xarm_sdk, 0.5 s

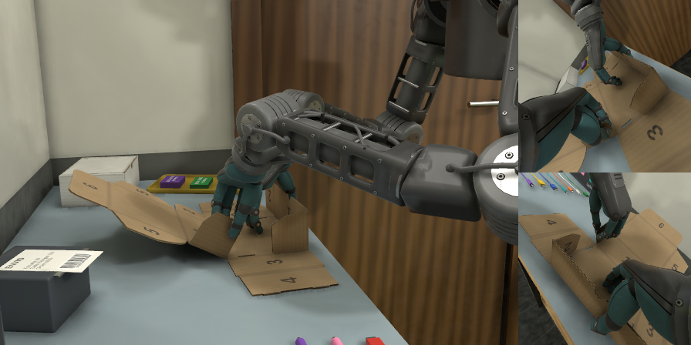R 408 -3 22, -13 -6 -99, 81 57 -14, 61, tips 15 8 124, 21 87 125, 4 80 125, -12 79 122. L 471 150 52, 25 8 -96, -30 95 0, 0, tips 13 -41 123, 21 -53 124, 4 -55 124, -12 -54 122. Base. Camera 366 1053 349, 6 -97 -21, -100 -6 -2
right.set_servo_cartesian([408.1, -3.0, 22.1, -171.8, -1.7, 124.7])
right.set_gripper_position(540)
right.move_thumb(14.7, 7.7, 124.3)
right.move_index(21.3, 87.1, 124.8)
right.move_middle(4.5, 80.3, 125.1)
right.move_ring(-12.3, 79.0, 121.7)
left.set_servo_cartesian([470.8, 150.4, 52.1, 179.9, 15.5, -162.3])
left.set_gripper_position(0)
left.move_thumb(13.5, -40.7, 122.8)
left.move_index(21.5, -53.5, 124.0)
left.move_middle(3.6, -54.6, 123.7)
left.move_ring(-12.5, -54.1, 122.0)
base.move(0.0, 0.0, 0.0)

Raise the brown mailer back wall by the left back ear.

right.set_servo_cartesian([400.6, -7.8, 9.2, -169.1, -1.3, 124.5])
right.set_gripper_position(533)
right.move_thumb(14.8, 8.9, 124.4)
right.move_index(20.9, 85.6, 125.3)
right.move_middle(4.3, 81.4, 125.8)
right.move_ring(-12.3, 78.8, 121.7)
left.set_servo_cartesian([443.7, 141.9, 28.9, 179.8, 35.0, -162.3])
left.move_thumb(18.9, -56.8, 116.7)
left.move_index(20.4, -45.6, 120.9)
left.move_middle(3.9, -51.6, 122.4)
left.move_ring(-11.9, -50.4, 120.6)
base.move(0.0, 0.1, 0.0)
